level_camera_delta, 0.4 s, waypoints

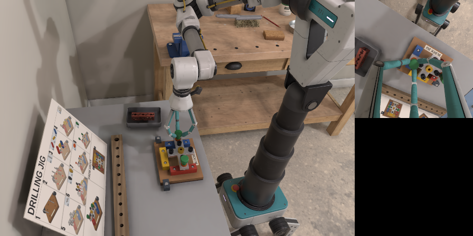R 48 841 742, 0 100 -1, 17 -1 -99, 23, tips 0 -17 198, 15 9 199, -15 10 199. Camera 944, 4 72 70, 100 -5 0

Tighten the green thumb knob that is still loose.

R500500500500624500485t500521493i471485487m524481488
